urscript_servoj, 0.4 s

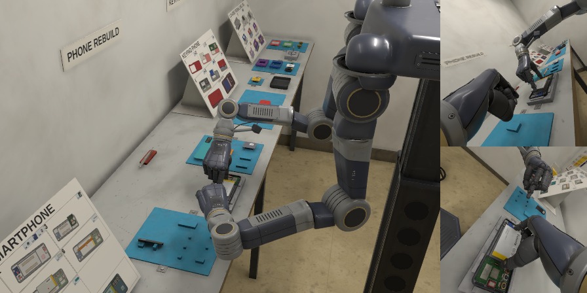R joints -7 20 -9 75 41 -85 -74, 431 0 42, -2 3 -100, -1 100 3, 57, tips 15 -3 125, 16 95 127, 6 45 62, -10 43 56, -22 42 51. L joints 10 0 23 79 83 -93 -102, 409 155 91, 34 -64 -69, -33 60 -73, 0, tips 21 -45 80, 17 -48 125, 6 -44 74, -10 -40 66, -23 -39 60. Torso joints 689. Base. Camera 120 1131 849, 24 -84 -49, -96 -28 2
servoj([-0.1268, 0.3521, -0.1573, 1.3061, 0.7071, -1.4872, -1.2986]) # right
rq_move(102) # right
set_thumb([0.015, -0.003, 0.125]) # right
set_index([0.016, 0.095, 0.127]) # right
set_middle([0.006, 0.045, 0.062]) # right
set_ring([-0.010, 0.043, 0.056]) # right
set_little([-0.022, 0.042, 0.051]) # right
servoj([0.1738, -0.0020, 0.4048, 1.3780, 1.4479, -1.6309, -1.7723]) # left
rq_move(255) # left
set_thumb([0.021, -0.045, 0.080]) # left
set_index([0.017, -0.048, 0.125]) # left
set_middle([0.006, -0.044, 0.074]) # left
set_ring([-0.010, -0.040, 0.066]) # left
set_little([-0.023, -0.039, 0.060]) # left
set_torso([0.689])
set_base([0.000, 0.000, 0.0000])

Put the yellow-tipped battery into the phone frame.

servoj([-0.1236, 0.3643, -0.1503, 1.2653, 0.7299, -1.4879, -1.3119]) # right
rq_move(143) # right
set_thumb([0.015, 0.004, 0.126]) # right
set_index([0.016, 0.092, 0.127]) # right
set_middle([0.006, 0.045, 0.063]) # right
set_ring([-0.010, 0.042, 0.056]) # right
set_little([-0.022, 0.041, 0.051]) # right
set_thumb([0.022, -0.045, 0.081]) # left
set_index([0.016, -0.048, 0.125]) # left
set_base([0.000, 0.000, 0.0001])
